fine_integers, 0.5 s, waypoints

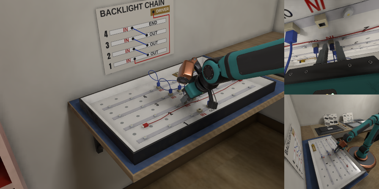R 616 -273 46, 59 -26 -76, 40 92 0, 22. Camera 276 534 554, 49 -72 -48, -84 -53 -7
61607,-27261,4638,4976,23926,-1852,2200

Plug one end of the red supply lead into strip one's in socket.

60404,-26715,6674,5064,23962,-1789,2073
